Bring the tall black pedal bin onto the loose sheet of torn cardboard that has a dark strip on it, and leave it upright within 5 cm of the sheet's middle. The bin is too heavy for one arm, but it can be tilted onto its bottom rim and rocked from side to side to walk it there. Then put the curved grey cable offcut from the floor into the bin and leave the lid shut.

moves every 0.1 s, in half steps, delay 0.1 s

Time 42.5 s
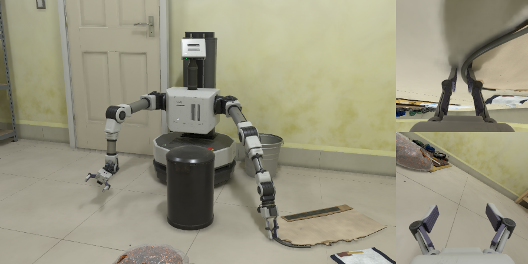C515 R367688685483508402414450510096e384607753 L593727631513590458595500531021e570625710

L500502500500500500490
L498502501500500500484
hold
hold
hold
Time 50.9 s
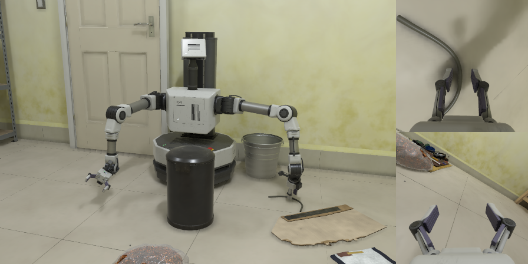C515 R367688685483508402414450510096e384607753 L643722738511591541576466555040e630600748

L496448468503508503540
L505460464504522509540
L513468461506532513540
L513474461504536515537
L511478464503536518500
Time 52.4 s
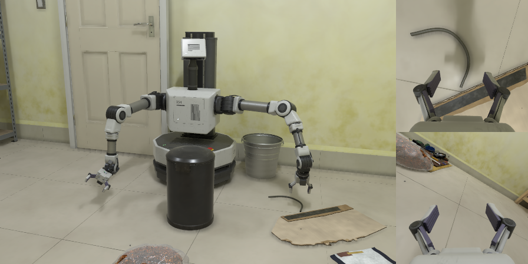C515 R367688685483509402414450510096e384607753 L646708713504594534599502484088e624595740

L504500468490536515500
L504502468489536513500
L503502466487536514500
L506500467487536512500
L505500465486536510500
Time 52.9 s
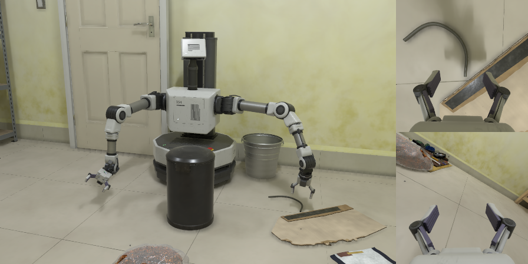C515 R367688685483509402414450510096e384607753 L647709706501597525590511457088e622597737

L505500465486536508500
L505500465486538508500
L507500465486538508500
L507500465487538506500
L507500463486536504500
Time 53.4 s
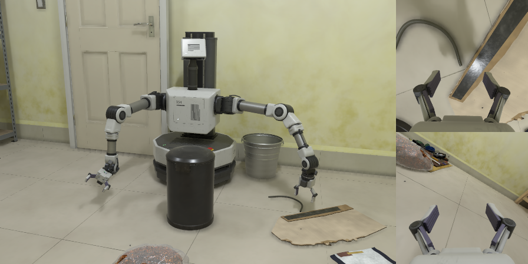C515 R367688685483509402414450510096e384607753 L649710696499599513568511427088e619599734

L507498463484536502500
L507498465484538502500
L509496464485538500500
L507498471489530499500
hold
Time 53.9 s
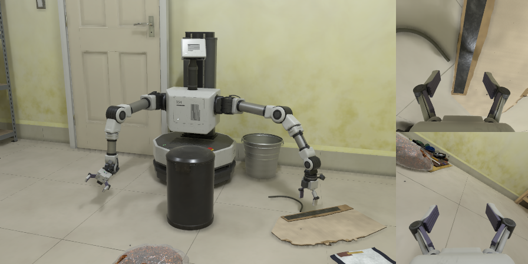C515 R367688685483509402414450510096e384607753 L650710688500600503544503410088e617601732

L501498496496504499500
hold
hold
L483524498500500500494
L469552494
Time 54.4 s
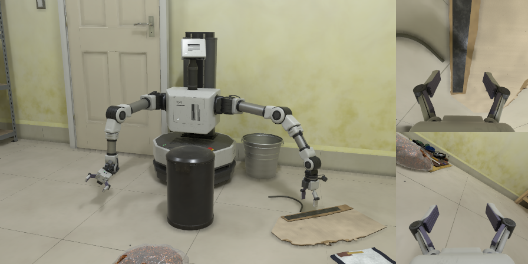C515 R367688685483508402414450510096e384607753 L651710686500600500538500407088e616602731

L460568490500502500500
L464564489
L475548492
L489532497
L498520499
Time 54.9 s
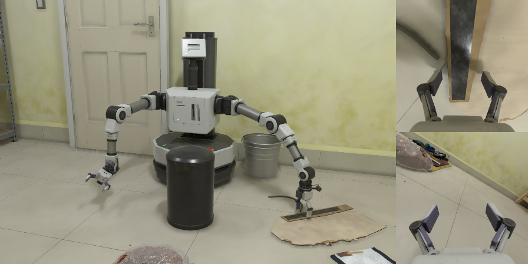C515 R367688684483509402414450510096e384607753 L643725684500600500537500407082e607614725

L500518500
hold
L500502500
hold
L499498502500500500490
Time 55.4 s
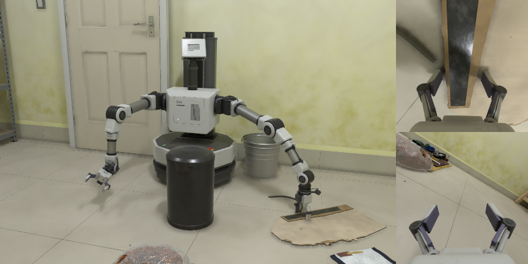C515 R367688685483509402414450510096e384607753 L643728683500600500537500407083e606618725

hold
hold
hold
hold
L499504502502500501490
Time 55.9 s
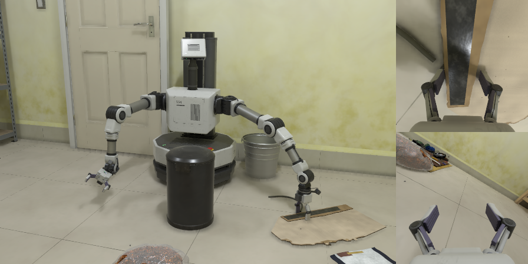C515 R367688685483508402414450510096e384607753 L643728683500600499537499407074e606617725

L499504502502500501490
L499504504504500499490
L499506504504500499490
L499508504504500501490
L499508504504500501490
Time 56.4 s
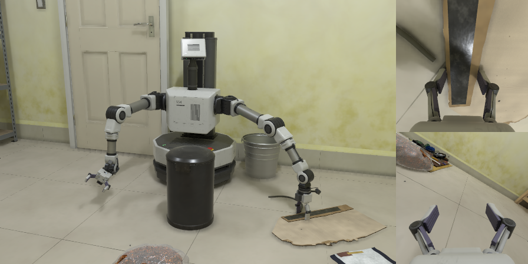C515 R367688685483508402414450510096e384607753 L643727683500600498537498407066e606617725

hold
hold
L499498504
L499490504
L499482504
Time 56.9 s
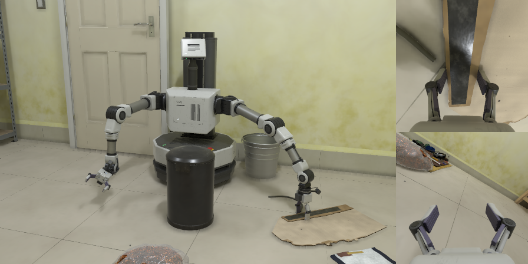C515 R367688685483509402414450510096e384607753 L643727683500600500537500407065e607616725

L496472501
L482446494498496501500
L462426489498488501500
L433430483500482500500
L409452479500476500500
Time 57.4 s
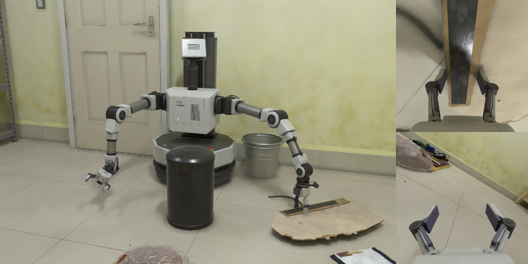C515 R367688685483508402414450510096e384607753 L636715682500600500544500410063e610601726

L396474476500474500490
L394484474500472500490
L393490472500472500490
L394492474500472500500
L392494475498472501500
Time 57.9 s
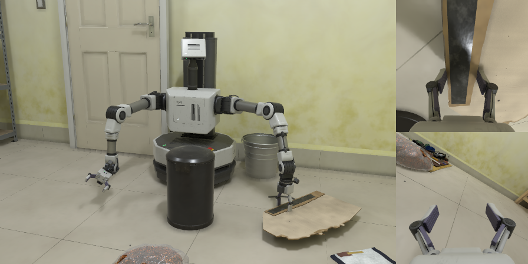C515 R367688685483509402414450510096e384607753 L611712676501600500564500423063e599592719

L392496475499472502500
L394496474499472502500
L394498474500472500500
L394500474500472500500
L394502474500472500500
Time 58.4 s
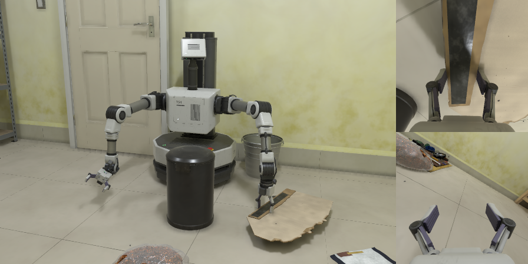C515 R367688685483509402414450510096e384606753 L584712669500600500581500442063e580590710

L396504474498472501500
L396506474498472501500
L398514475498474501500
L400526475500474500500
L414548479500478500500
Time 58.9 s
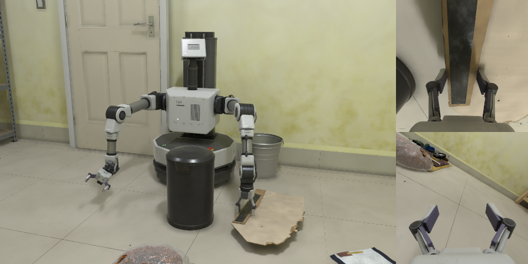C515 R367688685483509402414450510096e384606753 L559716663501600500593500463063e559595706

L431564483498484501500
L461554492498492501500
L484532496
L498514499498500501500
L502512501
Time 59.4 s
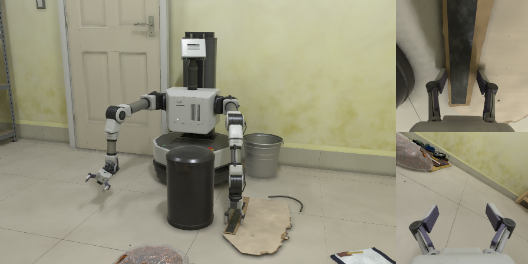C515 R367688685483509402414450510096e384606753 L550726661500600500596500471063e550607705

L502506499
hold
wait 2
L501498502501500502500
L501500502501500502520
hold
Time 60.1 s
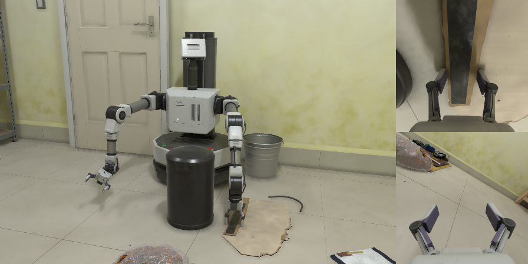C515 R367688685483509402414450510096e384606753 L550727661501600500596499471063e550608705

hold
hold
hold
hold
hold
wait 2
